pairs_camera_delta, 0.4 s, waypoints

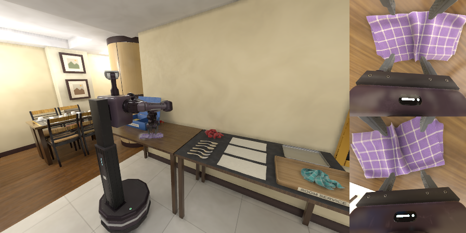R -262 199 1554, 3 92 38, 100 -1 -7, 70. L -256 171 1658, 2 99 15, -100 1 6, 70. Base. Camera 656, -3 -96 -26

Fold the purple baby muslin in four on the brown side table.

R: position x=+24 y=-1 z=-21 rotation rx=-2.4 ry=-24.4 rz=-7.0 grip=-30 | L: position x=-34 y=-4 z=-3 rotation rx=+0.2 ry=-24.0 rz=-6.4 grip=-30 | base forward=+0 left=+0 turn_left=+0.0
